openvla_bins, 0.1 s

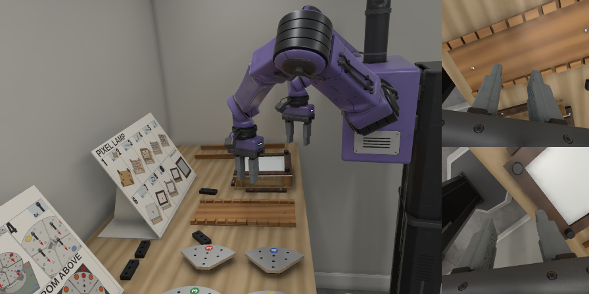R 262 -23 1128, 8 94 33, -76 -16 62, 50. L 77 85 961, 8 94 33, -77 -15 63, 34. Base. Camera 531, -8 -94 -33

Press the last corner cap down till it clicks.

done
